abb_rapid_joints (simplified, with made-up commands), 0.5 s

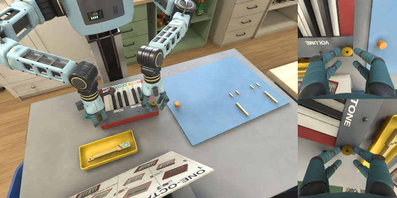R joints 95 41 -107 94 -92 81 -136, 505 -204 66, 2 -11 -99, 99 16 0, 29, tips 19 -23 131, 19 22 131, -19 23 131, -19 -23 131. L joints 78 15 -83 74 -110 83 137, 559 27 68, 16 -3 -99, 21 98 0, 29, tips 19 23 131, 19 -23 131, -19 -23 131, -19 22 131. Torso joints 698. Base. Camera 922 -153 630, -57 24 -79, 45 89 -5
T_ROB_R: MoveAbsJ [95.2,40.8,-107.2,94.1,-91.9,80.5,-136.1], v10, fine, tool0;
T_ROB_R: g_MoveTo 28.7;
T_ROB_R: Set_thumb [18.5,-22.7,131.1];
T_ROB_R: Set_index [18.6,22.1,131.2];
T_ROB_R: Set_middle [-18.6,22.5,130.8];
T_ROB_R: Set_ring [-18.6,-22.6,130.9];
T_ROB_L: MoveAbsJ [77.7,14.8,-83.2,74.1,-109.7,83.5,136.7], v10, fine, tool0;
T_ROB_L: g_MoveTo 29.2;
T_ROB_L: Set_thumb [19.0,22.8,131.0];
T_ROB_L: Set_index [18.6,-22.6,131.1];
T_ROB_L: Set_middle [-18.6,-22.6,131.1];
T_ROB_L: Set_ring [-18.6,22.3,131.0];
Set_torso [698.4];
Set_base [0.0,0.0,0.0];

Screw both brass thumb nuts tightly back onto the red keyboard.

T_ROB_R: MoveAbsJ [95.1,41.1,-107.1,94.3,-92.6,79.9,-143.1], v10, fine, tool0;
T_ROB_R: g_MoveTo 27.4;
T_ROB_R: Set_thumb [18.5,-22.5,131.0];
T_ROB_R: Set_index [18.6,21.7,131.1];
T_ROB_R: Set_middle [-18.6,21.7,130.7];
T_ROB_R: Set_ring [-18.6,-22.4,130.9];
T_ROB_L: MoveAbsJ [77.6,14.7,-83.1,74.4,-110.9,84.3,144.9], v10, fine, tool0;
T_ROB_L: g_MoveTo 28.0;
T_ROB_L: Set_thumb [19.0,22.7,131.1];
T_ROB_L: Set_index [18.6,-21.6,131.1];
T_ROB_L: Set_middle [-18.6,-21.6,131.1];
T_ROB_L: Set_ring [-18.6,22.0,130.7];
